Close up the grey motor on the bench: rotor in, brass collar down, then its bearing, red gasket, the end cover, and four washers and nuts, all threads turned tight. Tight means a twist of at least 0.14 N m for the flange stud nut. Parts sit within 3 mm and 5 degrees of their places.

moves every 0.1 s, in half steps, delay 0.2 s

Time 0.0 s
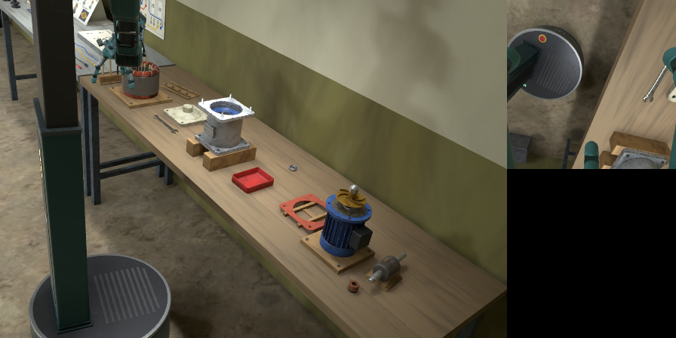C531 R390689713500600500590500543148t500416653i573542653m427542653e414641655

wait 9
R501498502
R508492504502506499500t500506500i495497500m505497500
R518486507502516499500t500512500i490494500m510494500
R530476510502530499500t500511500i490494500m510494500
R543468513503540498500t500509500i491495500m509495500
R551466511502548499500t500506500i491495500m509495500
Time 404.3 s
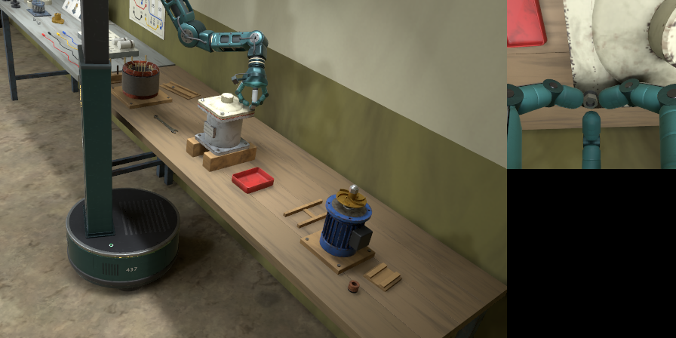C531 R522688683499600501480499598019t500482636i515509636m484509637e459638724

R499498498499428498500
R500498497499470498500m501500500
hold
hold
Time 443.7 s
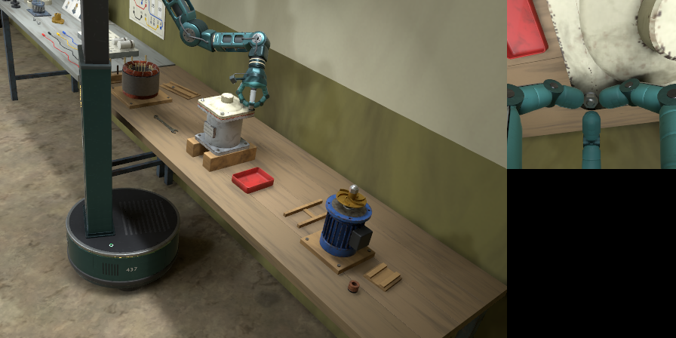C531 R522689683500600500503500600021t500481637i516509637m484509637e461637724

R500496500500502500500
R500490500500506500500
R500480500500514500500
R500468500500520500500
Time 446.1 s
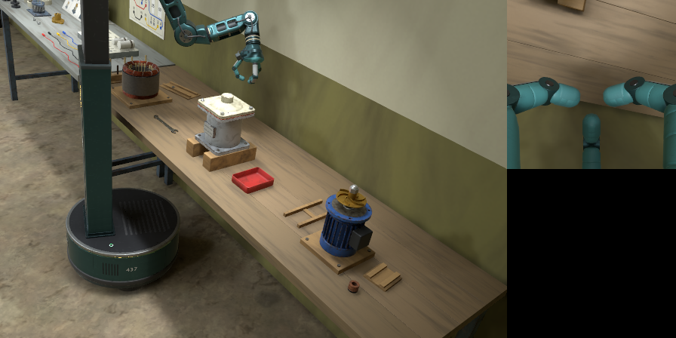C531 R517686742496600497459501591026t500479636i519511637m482511637e450645747

R447540601500460503500
R443540600501460502500
R440540599501458502500
R438540596501458502500
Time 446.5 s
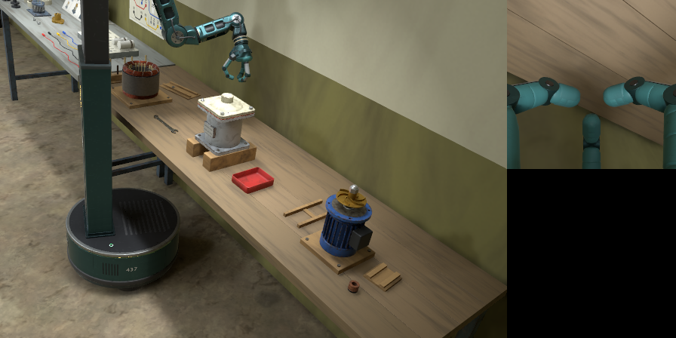C531 R505694764496600494434501575026t500479636i519511637m482511637e439649753

R435540596501458502500
R432538595503458500500
R430538592503458500500
R428538590503458500500
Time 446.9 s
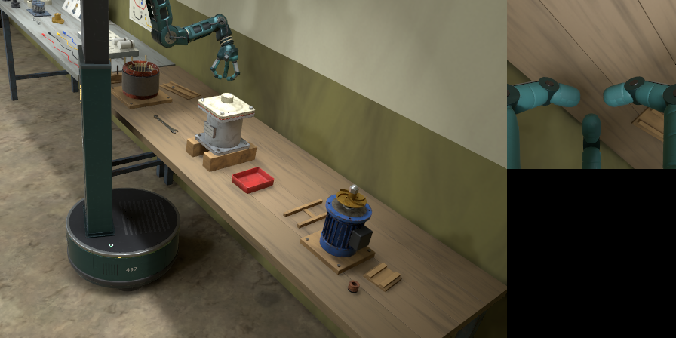C531 R492703786497600493414501550026t500479636i519511637m482511637e429651755

R424536589504458499500
R421534588506460501500
R421534584504460502500
R418534583506460501500
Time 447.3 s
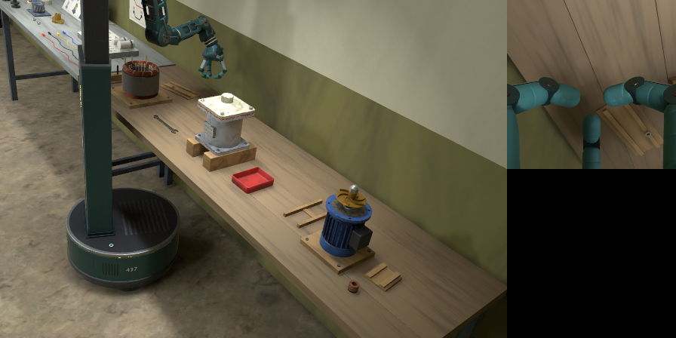C531 R475711805500600494402501521026t500479636i519511637m482511637e423652757

R414534579506462501500
R410534574506464501500
R406536568504464502500
R404540559504464502500
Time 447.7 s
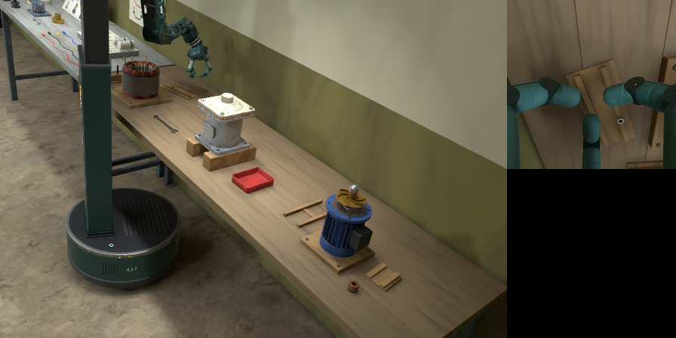C531 R457719823501600497400501491026t500479636i519511637m482511637e419652760

R410542547504468502500
R419542532504472502500
R441534518504480502500
R465524504501488502500
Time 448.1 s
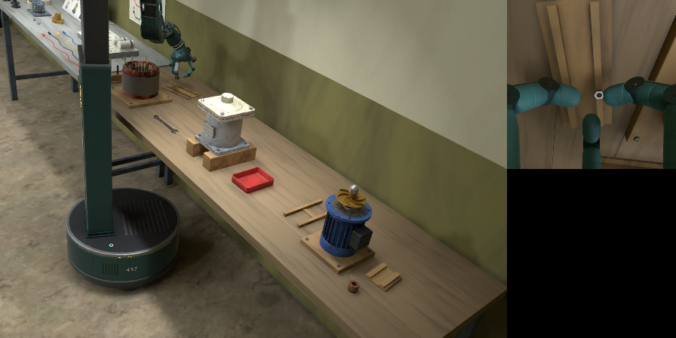C531 R436727834501600499406501466026t500479636i519511637m482511637e415651765

R486512501
hold
hold
hold
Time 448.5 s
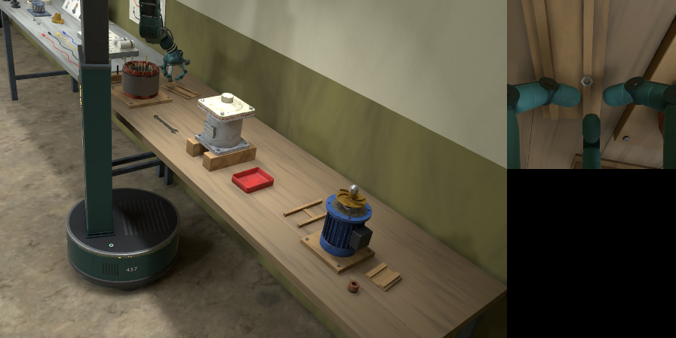C531 R429732836501600500409500459026t500479636i519511637m482511637e413650767

hold
hold
R502498499
hold
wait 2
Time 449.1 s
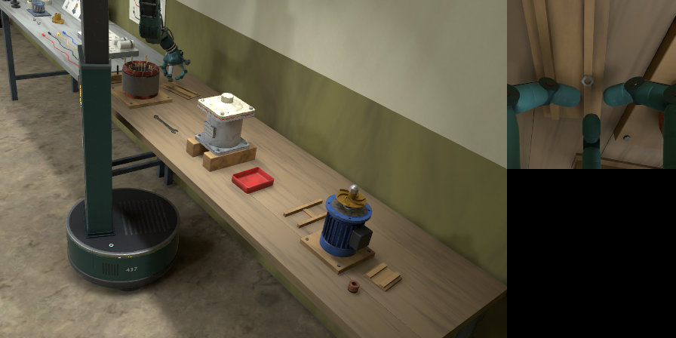C531 R430732836500600500409500459026t500479636i519511637m482511637e413650767

R502512499
R503524500
R507536502501498502500
R507544502
R504536502
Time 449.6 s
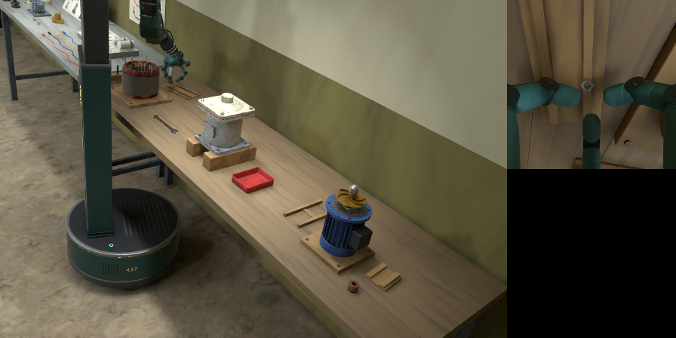C531 R430734836500600500409500459026t500479636i519511637m482511637e413650768

R501522502
R502510499
hold
R499500498
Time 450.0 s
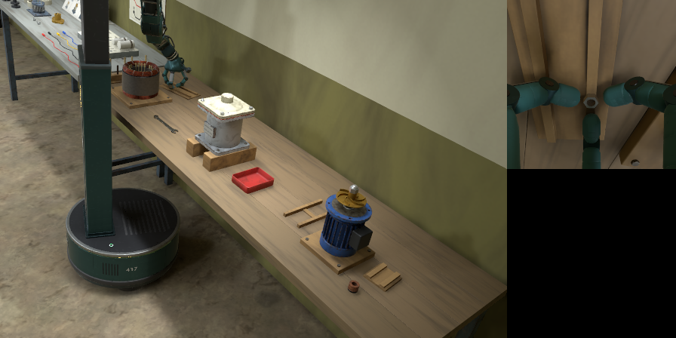C531 R431741836500600500409500458026t500479636i519511637m482511637e413648773

hold
R500500500t500503500i497498500m503498500
Rt500505500i495497500m505497500
Rt500505500
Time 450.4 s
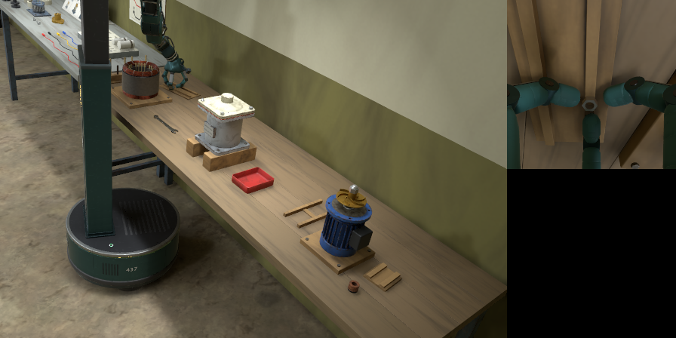C531 R431742836500600500409500458026t500479636i519511637m482511637e413648773

Rt500504500i495497499m505497499
Rt500504500i495497499m505497499
Rt500504500i495497500m504497500
Rt500504500i496498500m504498500
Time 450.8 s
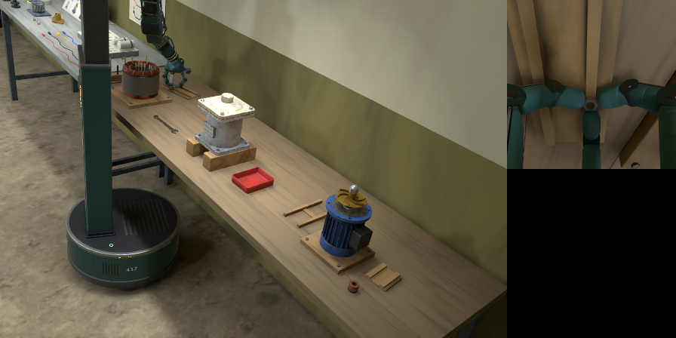C531 R431742836500600500409500458015t500484636i514508637m486508637e413648773

Rt500500499i498499499m502499499
Rt500503497i494497495m506496495
Rt500507494i490494491m510494491
Rt500508494i489494491m511494491
hold
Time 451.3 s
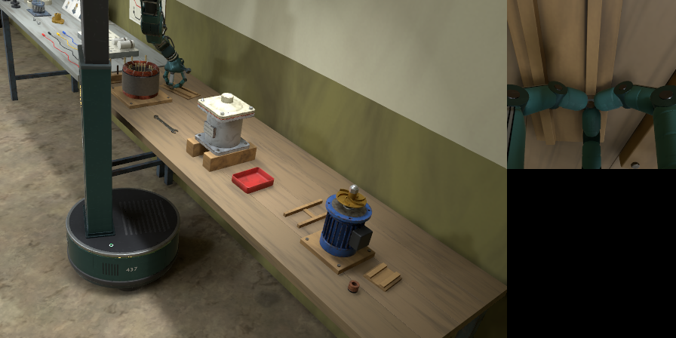C531 R431742836500600500409500458008t500487636i510506636m490506636e413648773

hold
R500494500t500507495
R500486500
R500476500
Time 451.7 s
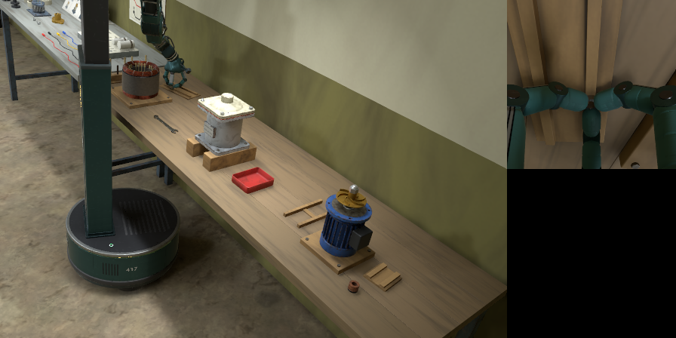C531 R431742836500600500409500458008t500487635i510506636m490506636e413648773

R500470500
R500470500
R500474500
R500484500
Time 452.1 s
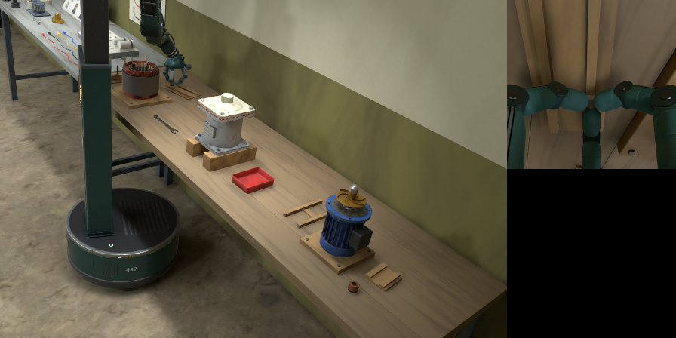C531 R431737836500600500409500458008t500487635i510506636m490506636e413649770

hold
hold
hold
R512492499500502500500
R524484495500506500500
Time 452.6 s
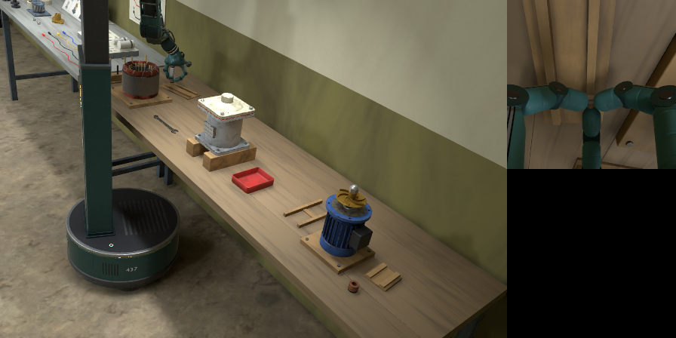C531 R431734836500600500409500458008t500487635i510506636m490506636e413650768

R545472483500512500500
R562464470499516498500
R574462455500518497500
R579462445500520497500
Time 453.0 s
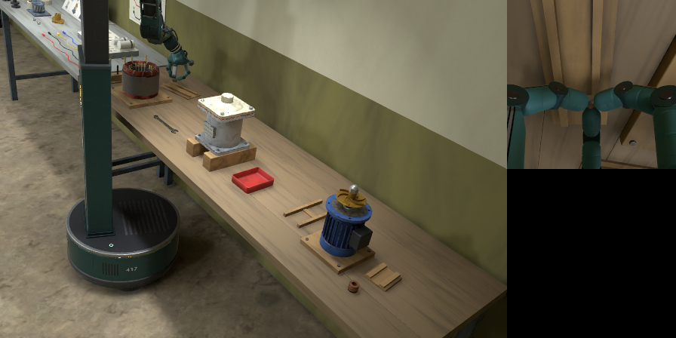C531 R436730835500600500407500463008t500487635i510506636m490506636e415651766

R578460437500522497500
R573460434499522498500
R570462431499522498500
R566462429499522498500
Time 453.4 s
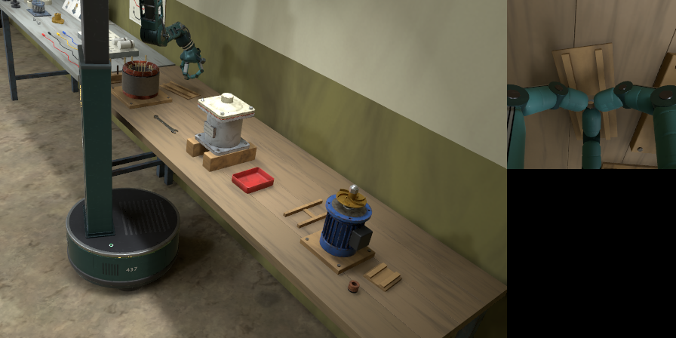C531 R453722823501600501403501477008t500487635i510506636m490506636e417653757

R562460427499522498500
R561458425499522498500
R560456424499522498500
R559456422500522500500
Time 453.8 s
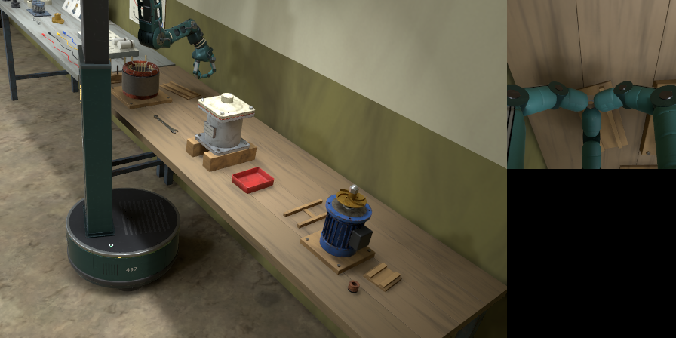C531 R466714810501600500400501491008t500487635i510506636m490506636e417654749

R557456420498522501500
R555456420498522501500
R553456421500520500500t500507497i489494491m511493491
R553456421500520500500
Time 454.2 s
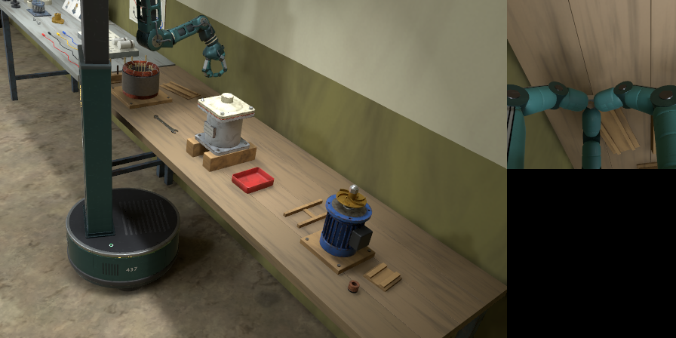C531 R480703791501600500401501510008t500487635i510506636m490506636e416654746

R552456420498518501500
R553454419498516501500
R552456420498514501500
R551456418498514501500
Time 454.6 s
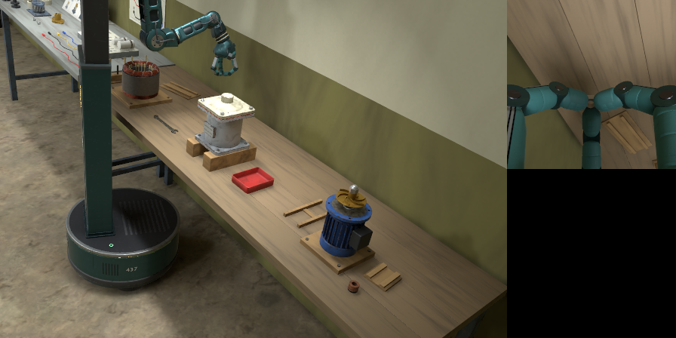C531 R492694773500600501403500525008t500487636i510506636m490506636e420654746

R549454417500512500500
R548454415500510500500
R545456417500508500500
R544454416499508498500
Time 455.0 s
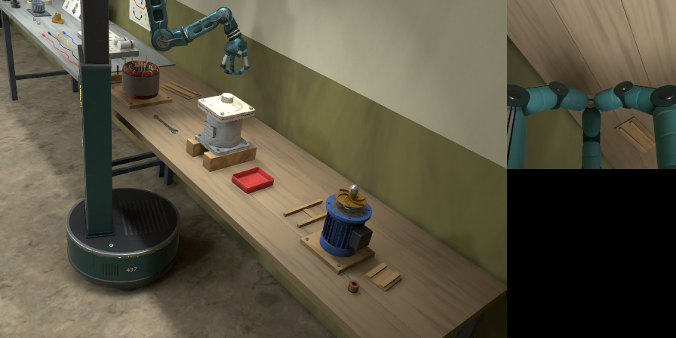C531 R503684755499600501406499535008t500487636i510506636m490506636e428653746

R541452415
R538452415497504500500
R535454420
R531460428499502498500
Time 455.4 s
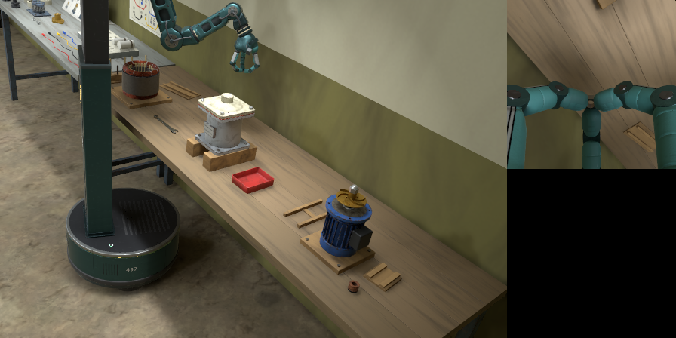C531 R512675739499600501408499539008t500487636i510506636m490506636e440650742

R523470447
R513482467
R505492486497500500500
hold
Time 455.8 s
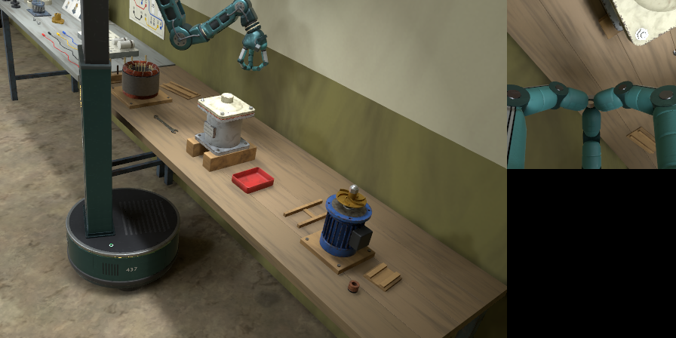C531 R519665722500600501409499541008t500487636i510506636m490506636e450645736

hold
hold
hold
B493500500
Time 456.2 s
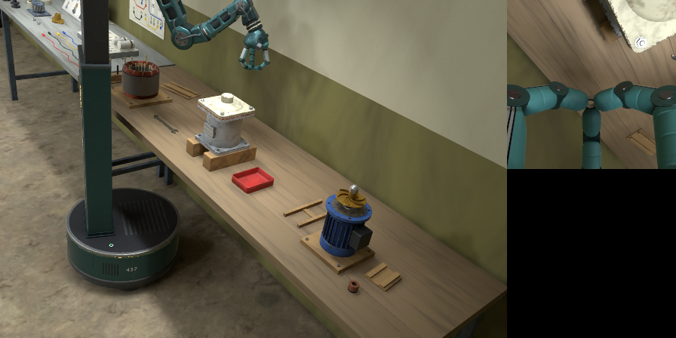C531 R520664720500600500409500541008t500487636i510506636m490506636e451645736

B481500500
B467500500
B456500500
B447500500
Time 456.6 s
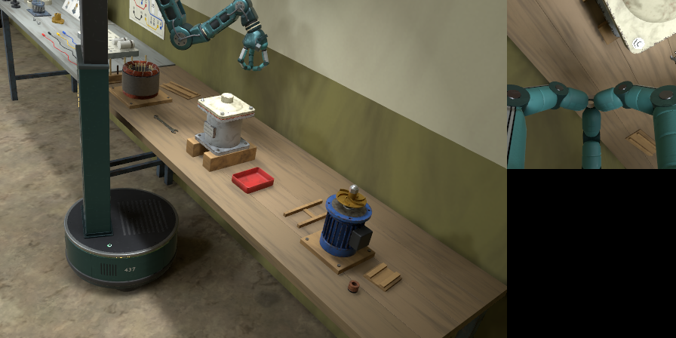C531 R519665720500600500409500541008t500487636i510506636m490506636e447645735

B440500500
B437500500
B438500500
B442500500
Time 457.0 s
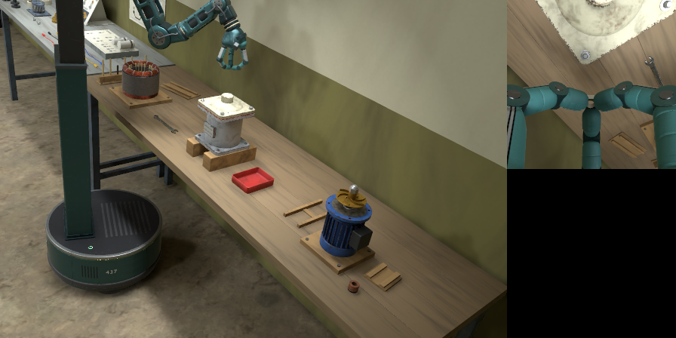C531 R496664712500600500409500541008t500487636i510506636m490506636e427645727

B448500500
B458500500
B469500500
B482500500
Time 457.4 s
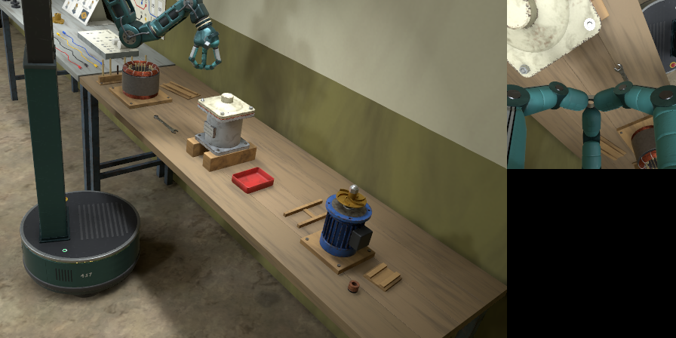C531 R471664703500600500409500541008t500487636i510506636m490506636e402645719

hold
hold
hold
hold
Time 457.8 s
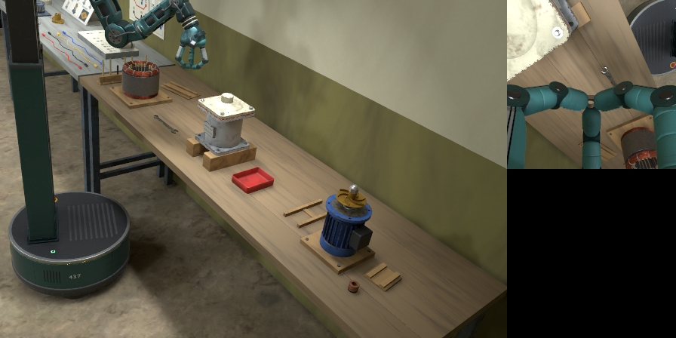C531 R462664700501600500409501541008t500487636i510506636m490506636e394645716

hold
hold
hold
hold
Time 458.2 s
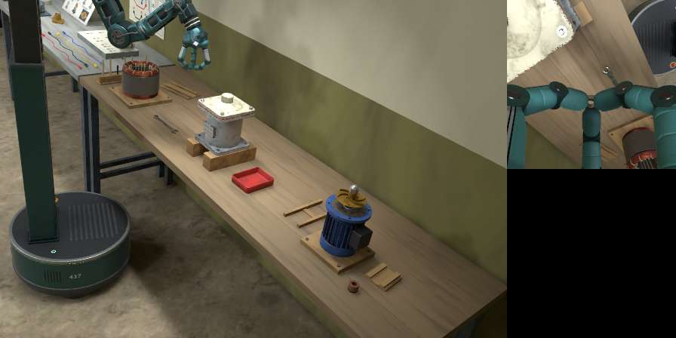C531 R464664700500600500409500541008t500487636i510506636m490506636e394645716

hold
R511504494500504500500
R521512484500510500500
R535530470500518500500
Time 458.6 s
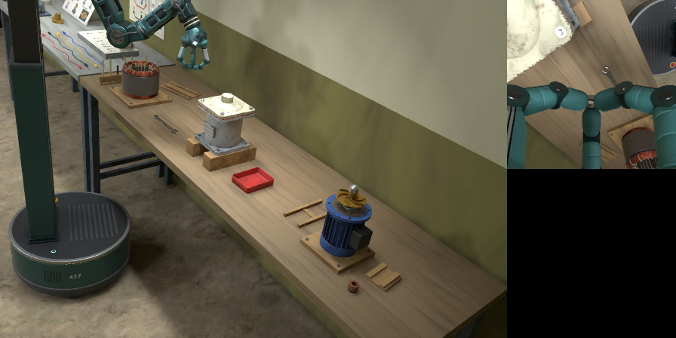C531 R464664700500600500409500541008t500487636i510506636m490506636e394645716

R546550462500522500500
R545564460500524500500
R535570463500522500500
R520556474499514498500
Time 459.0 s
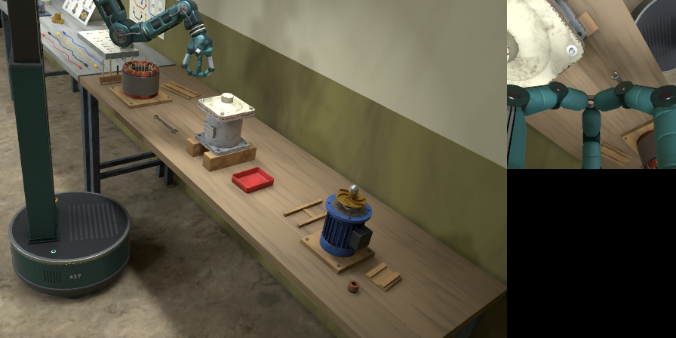C531 R470671695500600500414500551008t500487636i510506636m490506636e398643714

R510536487499508498500
R502518496
hold
R500500500
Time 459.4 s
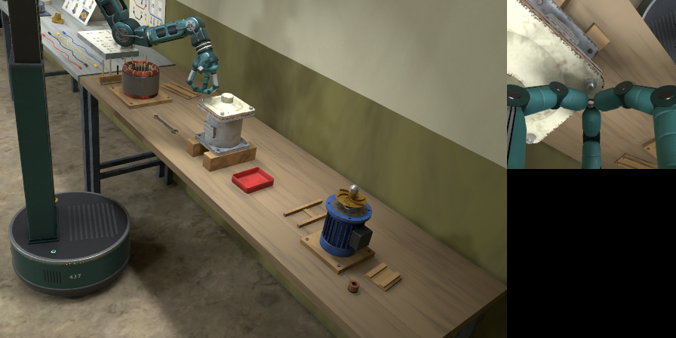C531 R476682689499600500420499560008t500487636i510506636m490506636e400642713

hold
hold
R500502500500496500500
R500502500502492499500
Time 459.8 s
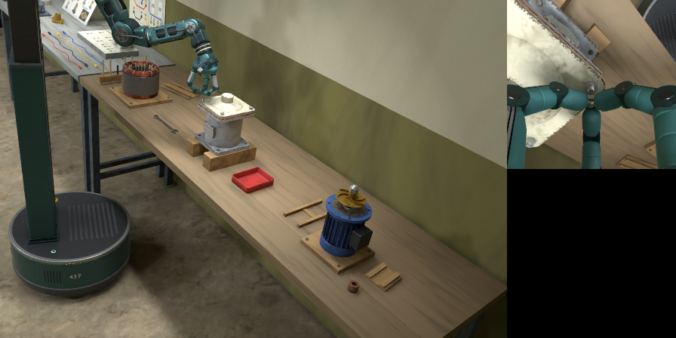C531 R476683689499600500421500561008t500487636i510506636m490506636e400642713

R500504500502490499500
R500504500499488498500
R499506498499488498500
R499506498500488500500
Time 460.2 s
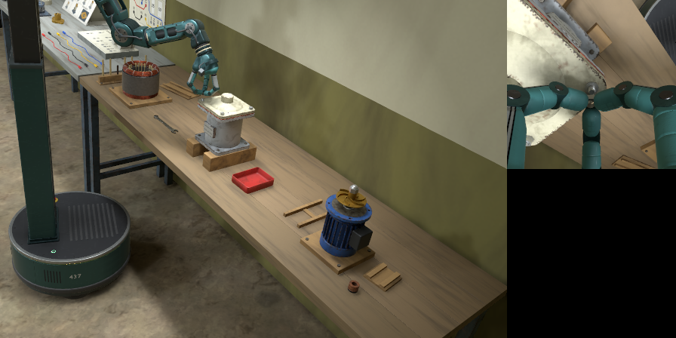C531 R476684689500600500418500557008t500487636i510506636m490506636e399642713

R500504500500488500500
R500504500500486500500
R500504500500486500500
R500506500500488500500t500507495m511493490
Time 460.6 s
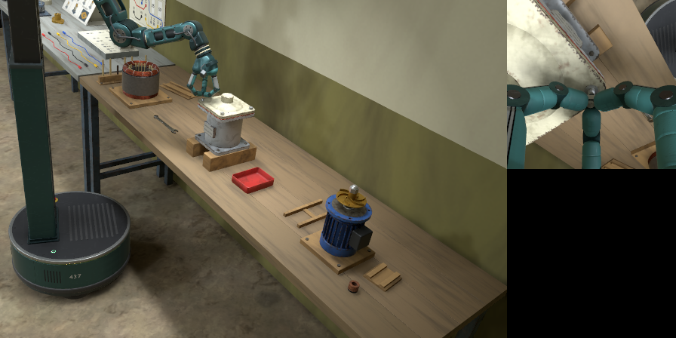C531 R476685689500600500413500550008t500487636i510506636m490506636e398643712

R500508500500490500500
R499510498500494500500
R498510501
R498510501500498500500
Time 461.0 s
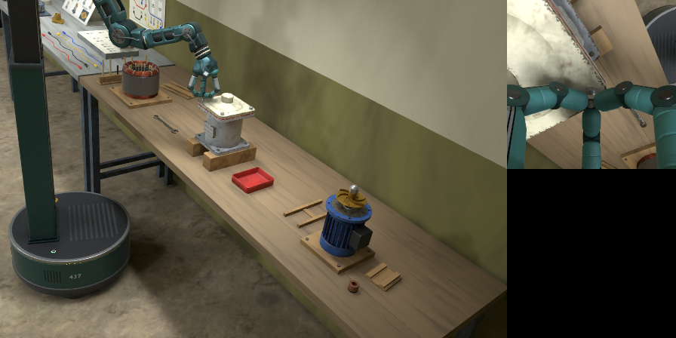C531 R476686689500600500409500541008t500487636i510506636m490506636e397643712

hold
Rt500507494m511494491
hold
hold
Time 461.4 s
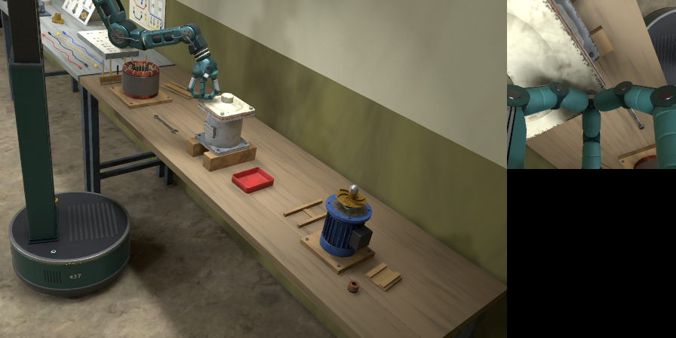C531 R476688689501600500408501540008t500487636i510506636m489506636e397643712

R502502499500546500500t500510492i486492488m515492488
R502500499500594500500i485492487m515491487
R502500499500612500500
R502500499500612500500
R503500498500612500500
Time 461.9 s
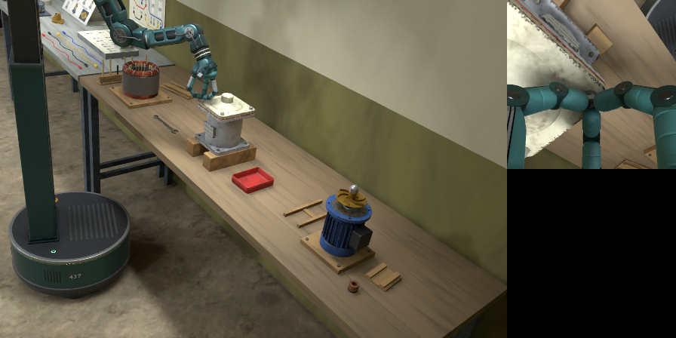C531 R476688689500600500420500560008t500487636i510506636m489506636e399642713

R503500498500612500500
R503500498500612500500
R503500498500612500500
R503500498502612499500
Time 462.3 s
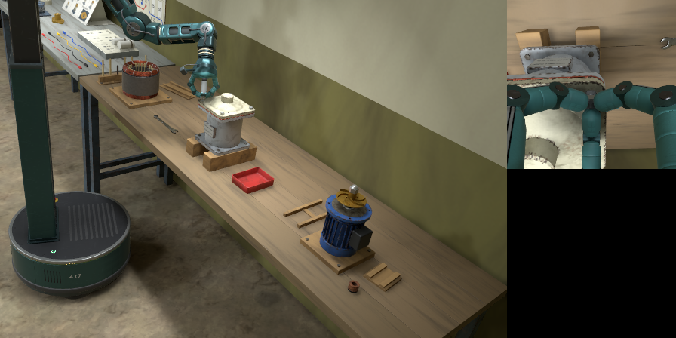C531 R476688689501600500501500600008t500487636i510506636m489506636e411634715

R503500498502604499500
R502500496501566502500
R500500497501526502500
hold
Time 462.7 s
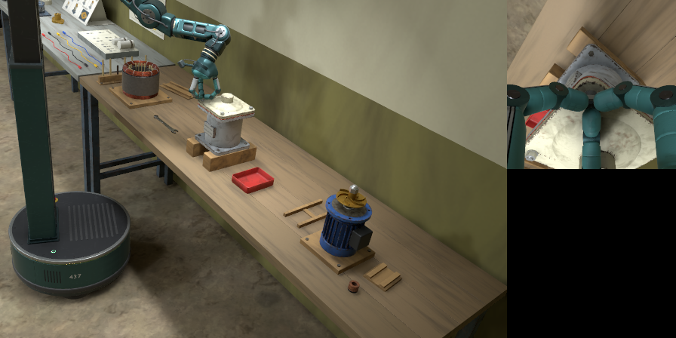C531 R476688689501600499573499568008t500487635i510506636m489506636e424619711

hold
R500500497502496499500t500508494i488493490m512493490
R502500499502486499500t500503498i496498497m504497497
R502500499502450499500t500499500i501500500m499500500
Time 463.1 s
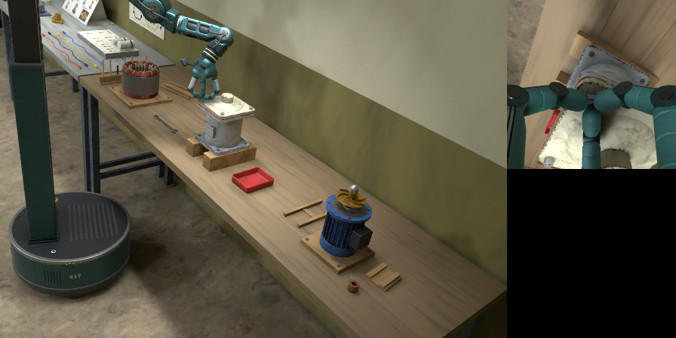C531 R476688689500600499581500559008t500487636i510506636m489506636e427616710

R502500499502410499500t500498500
R502500499500392500500t500497500i502501500m498501500
R500502500500388500500t500497500m497502500
R500502500500388500500i502501499
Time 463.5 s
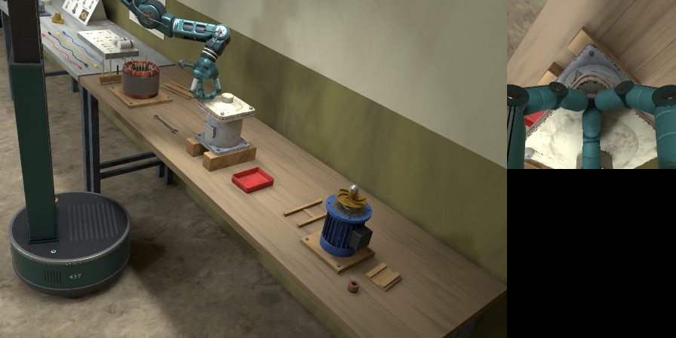C531 R476688689501600500555499583010t500487635i512507636m489506636e421624713

R500500500499388498500
R499500498499390498500
R497500500500390500500i501501501m499501501
R498500501500390500500t500499501
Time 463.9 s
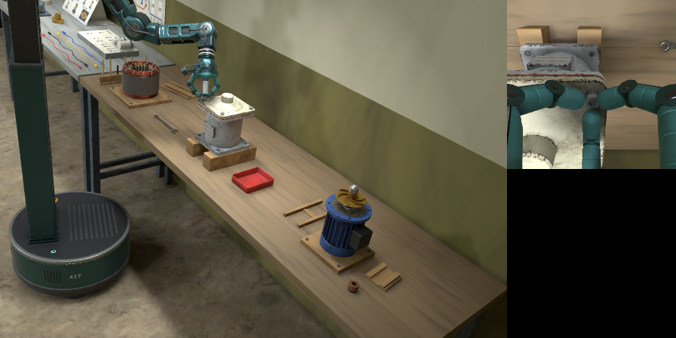C531 R476688689500600500475500597015t500484635i514508635m487508636e407637715

R500500500499396498500
R500500497499434498500
hold
hold
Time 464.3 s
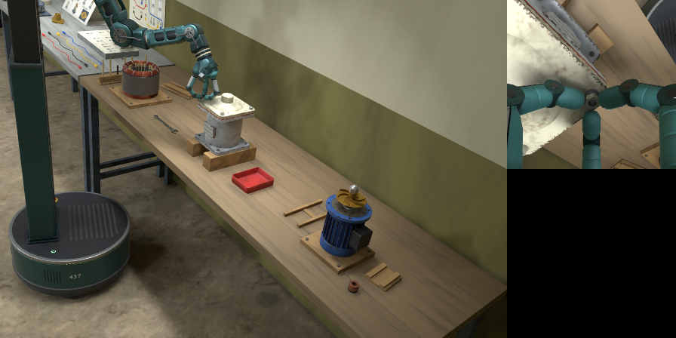C531 R476688689500600500413500549017t500483636i514508636m486508636e398643712

R500500500500500500500
hold
hold
hold
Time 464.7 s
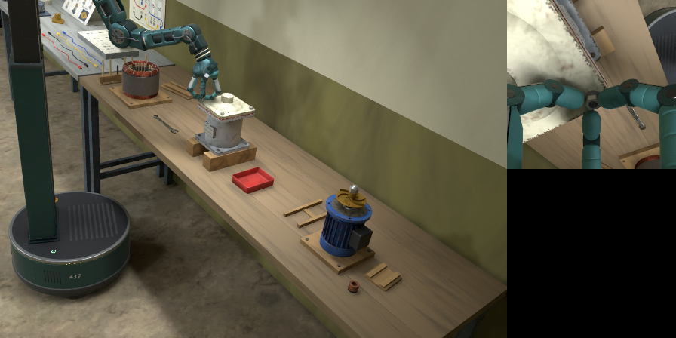C531 R476688689501600500408501540017t500483636i515508636m486508636e397643712

hold
R498502501
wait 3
R499500498500502500500t500505500i496498500m504498500
R499500498500512500500
